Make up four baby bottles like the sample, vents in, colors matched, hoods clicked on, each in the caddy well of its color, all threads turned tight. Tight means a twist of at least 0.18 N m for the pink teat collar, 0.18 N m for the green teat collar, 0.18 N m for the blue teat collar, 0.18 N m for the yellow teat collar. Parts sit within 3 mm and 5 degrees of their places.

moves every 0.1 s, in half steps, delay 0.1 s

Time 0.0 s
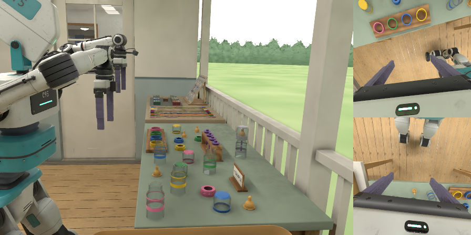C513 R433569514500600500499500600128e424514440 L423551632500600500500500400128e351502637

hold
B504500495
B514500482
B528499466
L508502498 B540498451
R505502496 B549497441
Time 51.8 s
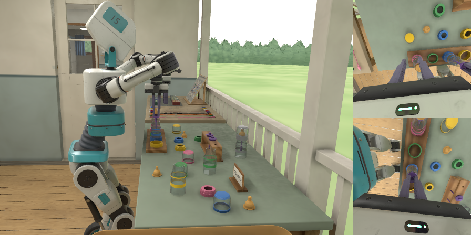C513 R471580634500600500600500510014e489508561 L481576692500600500515500401042e428510745

R500422500
R500434500
R500452500
R500488500
R500520500e501500502
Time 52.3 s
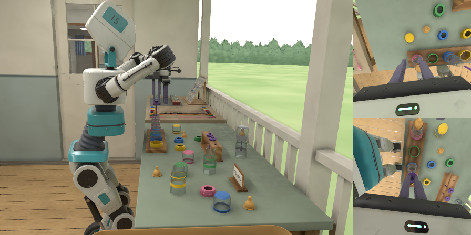C513 R471566634500600500600500509014e486503560 L481576692500600500515500401042e428510745

R500530500
R500522500
R500512500
hold
hold
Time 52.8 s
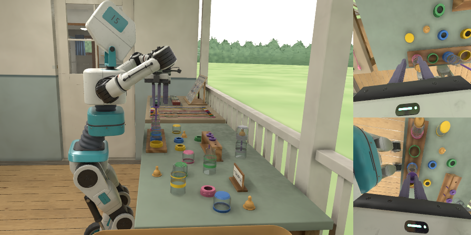C513 R471571634500600500600500509014e487504560 L481576691500600500515500401042e428510745

hold
R500530500
R500560500
R500578500
R500580500
R500562500
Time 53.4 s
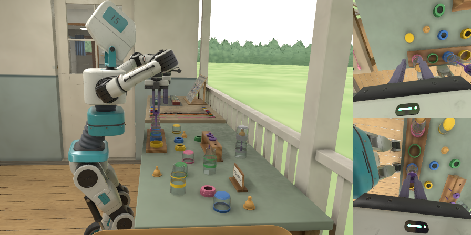C513 R471584634500600500600500509014e491511562 L481576692500600500515500401042e428510745

R500536500
R500520500
R500514500
hold
R501514496
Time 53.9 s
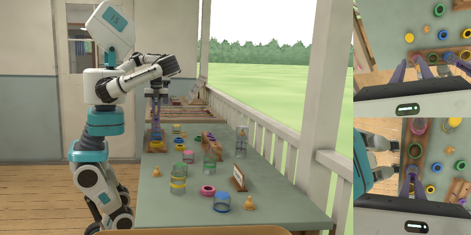C513 R471590635500600501600500510014e492513562 L481576691500600500515500401042e428510745

Re498496507
hold
hold
R501496498
R501474498
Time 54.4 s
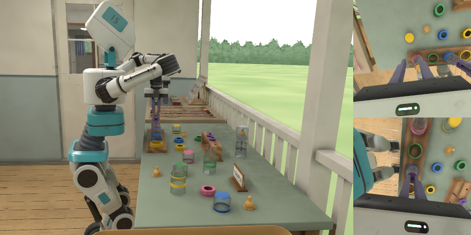C513 R471590634500600501600500509014e491512562 L481576691500600500515500401042e428510745

R500444500
R498424499
R500418500
R500422500
R500434500
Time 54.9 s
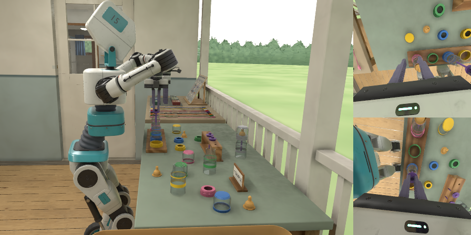C513 R471573634500600500600500509014e487505560 L481576691500600500515500401042e428510745

R500452500
R500488500
R500520500e501500502
R500530500
R500522500
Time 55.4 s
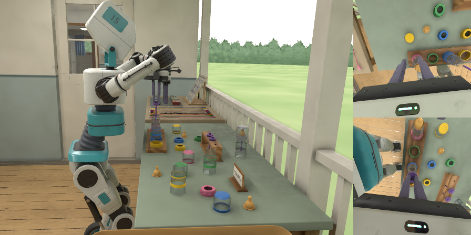C513 R471568634500600500600500509014e486503561 L481576691500600500515500401042e428510745

hold
R500504500
hold
R500500500
R500504500
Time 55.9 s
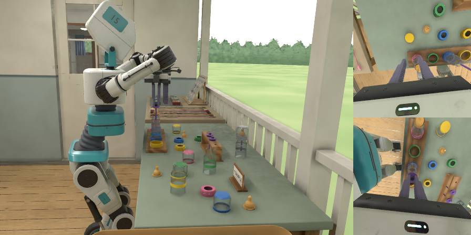C513 R471571634500600500600500509014e487504560 L481576691500600500515500401042e428510745

R500530500
R502560499
R502578499
R500580500
R500560500
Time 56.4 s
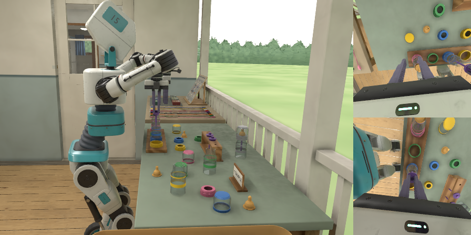C513 R471584634500600500600500509014e491511562 L481576692500600500515500401042e428510745

R500536500
R500520500
R500514500499500498500
hold
hold
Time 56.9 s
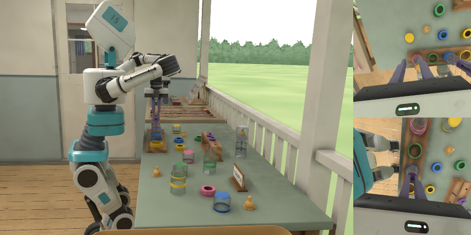C513 R471590635501600501600499509014e492513562 L481576691500600500515500401042e428510745

R501506496e497494503
R501494496
R499482498
R499488498
hold
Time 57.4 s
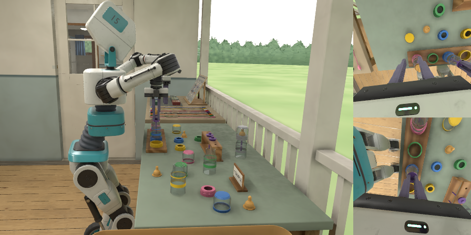C513 R471589634501600500600499510014e491511562 L481576692500600500516500401042e428510745

R500498500
hold
hold
R500506500
R500512500
R500512500
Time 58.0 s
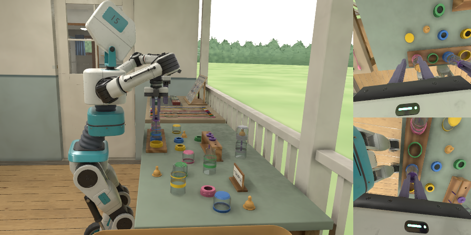C513 R471590634501600500600499509014e491512562 L481576691500600500515500401042e428510745

R500510500
R500508500
R500506500
R500504500
hold
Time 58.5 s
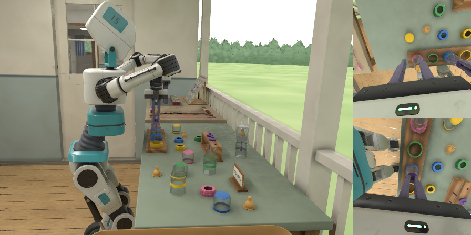C513 R471592634501600500600499509014e491513562 L481576691500600500515500401042e428510745

hold
R500500500500500500517
hold
hold
hold
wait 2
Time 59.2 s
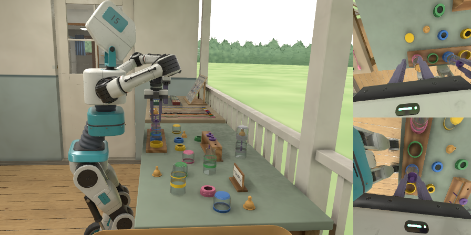C513 R471592634501600500600499510031e491513562 L481576692500600500515500401042e428510745

R500496500500500500509 L501502498500498500536
R500476500 L509506483500492500500
R500456494 L520514463500486500500
R504462457500504500500 L531524443500476500500
R508480418500510500500 L537532430500470500500e553494448
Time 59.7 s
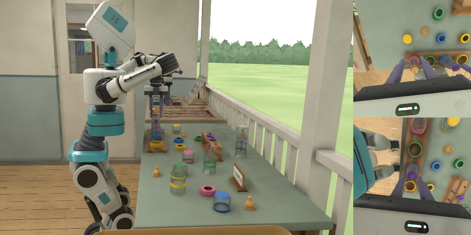C513 R472585630501600500600499508040e490510557 L485579684500600500526500404076e435510740

R513496398501512502500 L538538426500468500500e555496441
R512504394501510502500 L538542426499468498500e553502440
R512510394498510501500 L539546428499468498500e550510439
R512512394498512501500 L537546430499470498500e548514437
R512514394498512501500 L537548430499470498500e543518437
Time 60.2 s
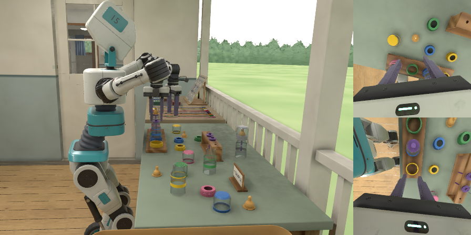C513 R475586602500600501600500498040e478519526 L495591664500600501554501416078e450511722

R512514394498512499500 L536552433498468499500e543524435
R512516394498512499500 L535556435498468499500
R512516396498510501500 L532558440499470498500
R512518394498510501500 L523558453499472498500
R513520393498512499500 L516554470499472498500
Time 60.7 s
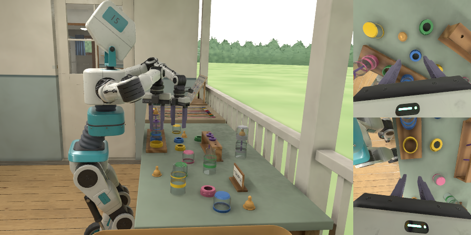C513 R478591573500600502599500487040e454537502 L504606647499600501576501435078e460519705

R512520394496512499500 L509532487499460498500
R512522396496512501500 L503510497499446498500e499492490
R514524395498512501500e416558484 L500500500499438498500e496482493
R512526394498510501500e418546492 L500502500500440500500
R512530396498510499500e424520496 L500516500500462500500
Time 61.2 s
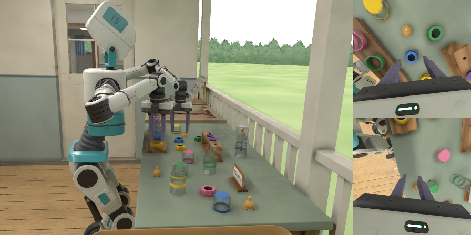C513 R481597545500600502597500476040e429553495 L505611646500600501598500479078e460519701

R511534400496512499500e430498496 L500528500
R512538415496510499500e448488499 L498528501
R509542434498508499500 L501520502
R505542463
R502536487498502499500
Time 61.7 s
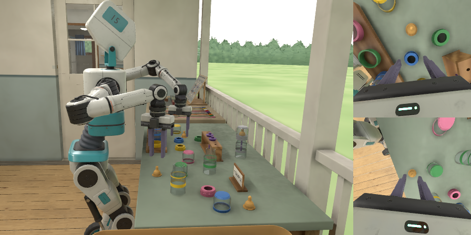C513 R483607526500600501595500469040e415553495 L505617646500600501599500484078e461522700

R501528498 L502500499
R501520502
R500512500
hold
R500500500
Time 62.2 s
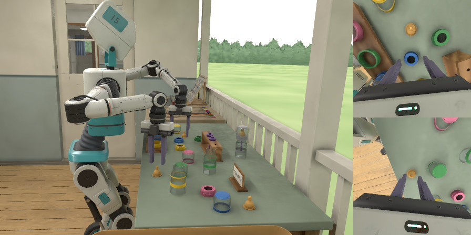C513 R483612525501600500595499468040e414552495 L505617646500600501599500484078e461522700

hold
R500502500 L498504501
R500520500 L496522499498498501500
R498540501501500502500 L494540500
R498546501 L494540502
R498542501e498504501 L498528501
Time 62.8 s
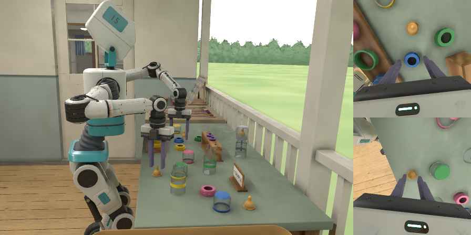C513 R483619526500600500595500468040e414551495 L504623646500600500599500485078e462525701

R500532500 L499514498
R500522500 L500504500
hold
R500502500
hold
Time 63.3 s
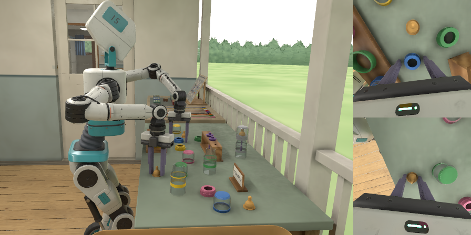C513 R482624525500600500595500468040e414552495 L504625646500600500599500485078e463526701

R500500500500500500497 L500500500500500500497
R500500500500500500496 L500500500500500500496
hold
R500500500500500500497
hold
R500500500500500500497 L500500500500500500497
hold
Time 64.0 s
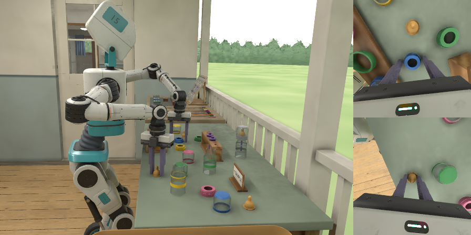C513 R482624525500600500595500468030e414552495 L504625646500600500599500485071e463526701

R500500500500500500497 L500500500500500500497
hold
L500500500500500500497
hold
R500500500500500500497 L500500500500500500497
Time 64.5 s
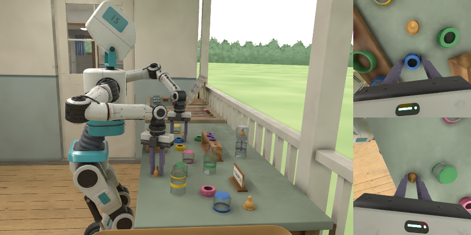C513 R482624525500600500595500468028e414552495 L504625646500600500599500485065e463526701

hold
L500500500500500500497
hold
R500500500500500500497 L500500500500500500497
R500500500500500500496
